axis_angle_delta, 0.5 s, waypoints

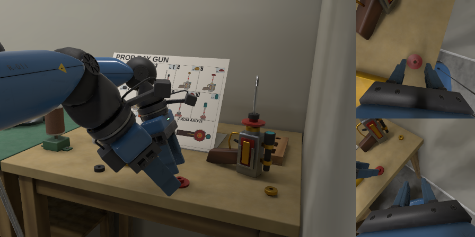R 327 -131 116, 61 -5 -79, -9 -100 0, 31. L 451 44 49, 27 -27 -93, -71 -70 -1, 49. Base. Camera 90 -549 356, 51 82 -27, 85 -52 2

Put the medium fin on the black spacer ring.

right position: 0.0 0.0 0.0
left position: 1.3 -1.0 -2.6; rotation: -0.03 1.00 0.02 0.5
base: 0.0 0.0 0.0
